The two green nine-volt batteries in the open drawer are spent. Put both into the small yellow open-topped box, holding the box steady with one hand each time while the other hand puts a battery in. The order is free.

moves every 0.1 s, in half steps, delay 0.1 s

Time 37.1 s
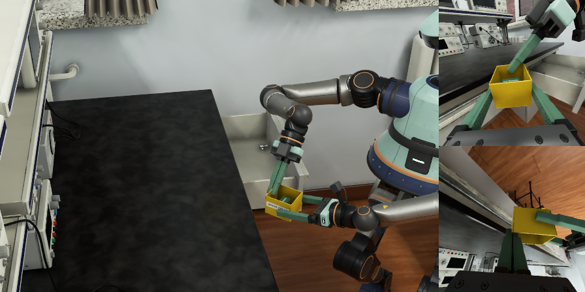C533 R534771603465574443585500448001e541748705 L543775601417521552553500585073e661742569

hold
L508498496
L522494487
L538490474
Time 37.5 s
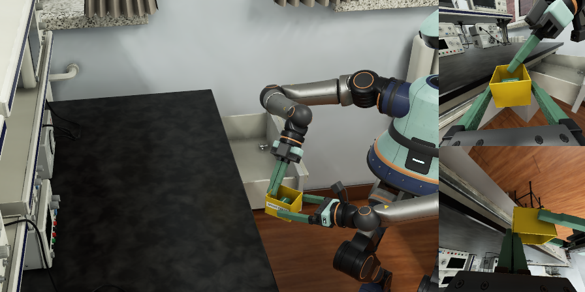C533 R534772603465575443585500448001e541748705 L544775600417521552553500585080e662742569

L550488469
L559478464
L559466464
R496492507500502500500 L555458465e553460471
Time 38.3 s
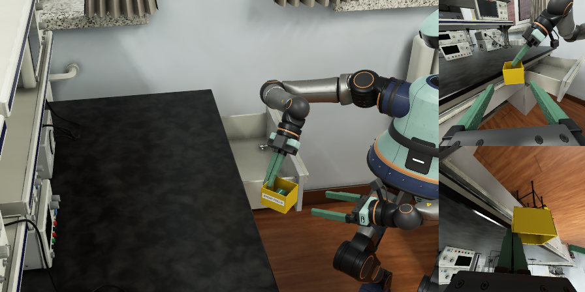C533 R531766609463574444583500444001e541745708 L565762586417521552553500585080e683731556

R441454560500514500500 L511490493
R433462561500514500500
R427468559499514502500
R422478555500514500500
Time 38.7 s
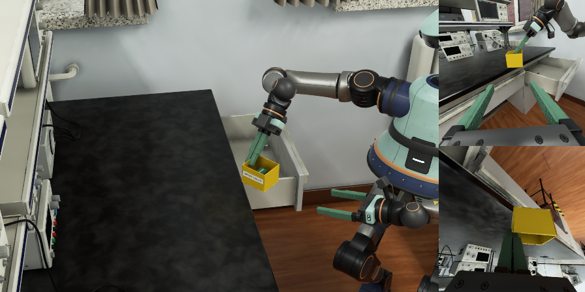C533 R517757622457575449577500436001e543739718 L568760585417521552553500585080e687729555

R418486554500514500500
R417492553499514502500
R415494551499514502500
R413496550500512500500
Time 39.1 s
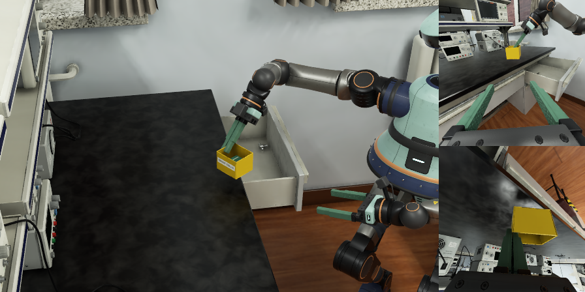C533 R499754633452574453570500428001e546735726 L568760585417521552553500585080e687729556

R416502547500512500500
R415502548499514502500
R415504548499514502500
R415504548500512500500
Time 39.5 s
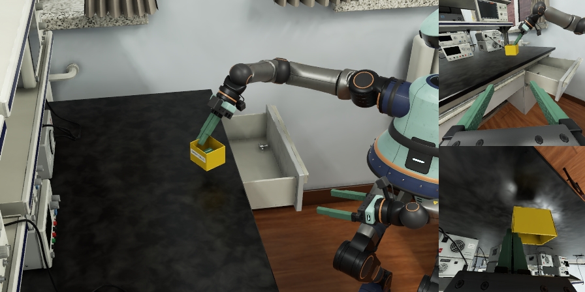C533 R479755644448574458563500422001e546734727 L568760585417521552553500585080e687729556

R415506548500512500500
R416506547499512502500
R416506547499514502500
R419508547500514500500
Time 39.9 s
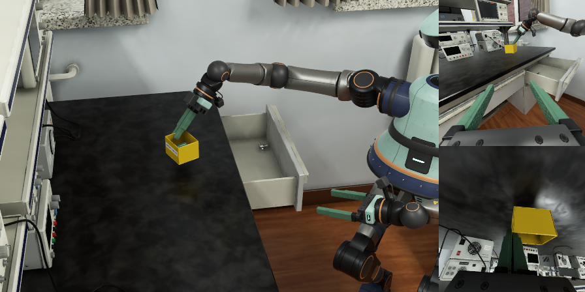C533 R460757655444574463555500417001e545737723 L568760585417521552553500585080e687729556

R423512542500512500500
R434520536499510502500
R451526527499508502500
R467528517499508502500
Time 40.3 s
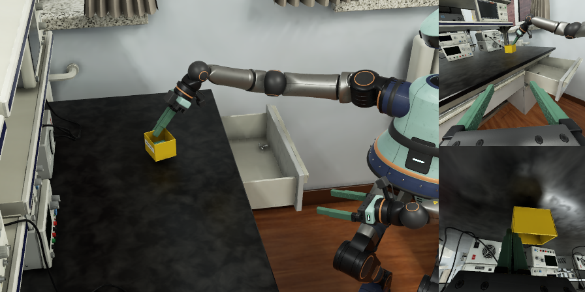C533 R445761663442575468548500412001e541739713 L568760585417521552553500585080e687729556

R485526506
R496522502
hold
hold
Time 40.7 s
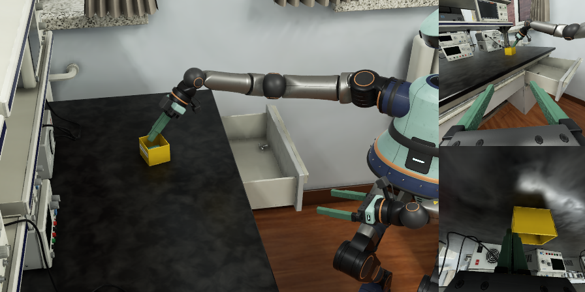C533 R442766665441574469546499411001e541740711 L568760585417521552553500585080e687729556

hold
R501502498500500500521
hold
R500502500
hold
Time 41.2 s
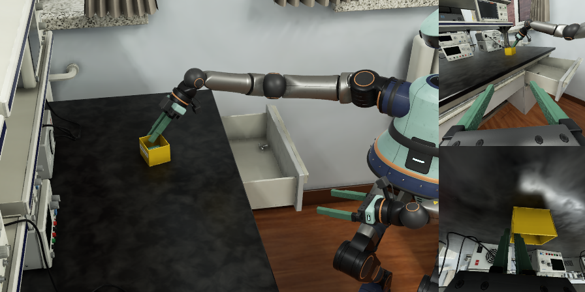C533 R442766665441574469546500411014e541741712 L568760585417521552553500585080e686729556

hold
hold
R502498501
R507484504
R515468507e503486518
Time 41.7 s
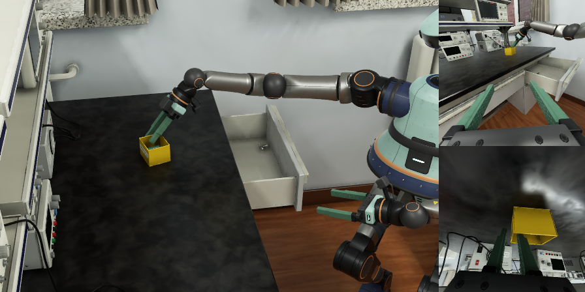C533 R442766665441574469546500411022e541740712 L568760585417521552553500585080e686729556

R522450511e506482524
R530438514e505478525
R537432518501498498500e508480525
R540434521
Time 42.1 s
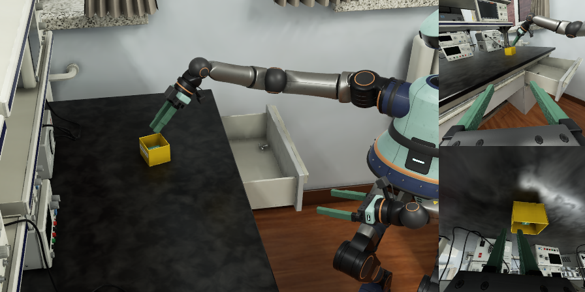C533 R447756667440574469546500411022e542737717 L568760585417521552553500585080e687729556

R539440519
R537444518
R531454516
R525464513
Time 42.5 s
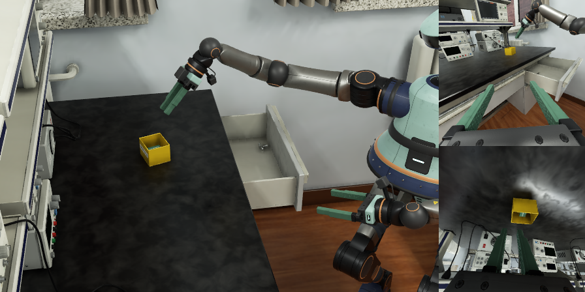C533 R455742671441574469546500411022e544734722 L568760585417521552553500585080e687729556

R515480507
hold
R500500500
hold
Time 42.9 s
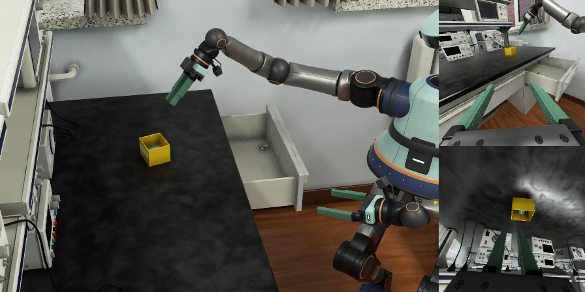C533 R458737673441574469546500411022e545733723 L568760585417521552553500585080e687729556

hold
hold
hold
hold
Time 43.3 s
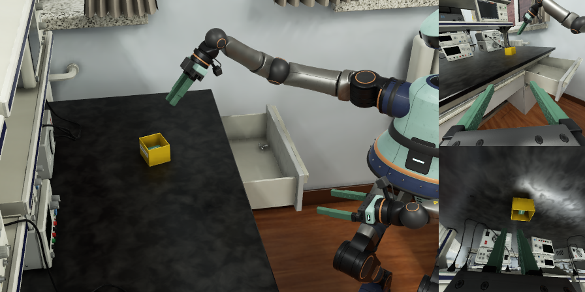C533 R458737673441574469546500411022e545733723 L568760585417521552553500585080e687729556

hold
hold
hold
hold
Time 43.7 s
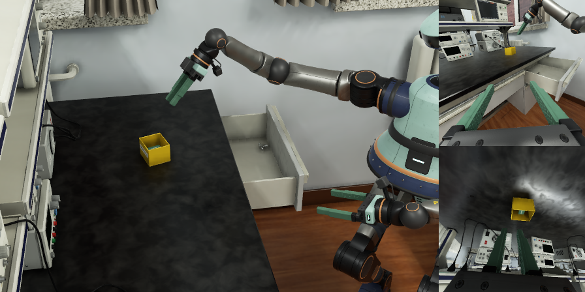C533 R458737673441574469546500411022e544733723 L568760585417521552553500585080e687729556

done
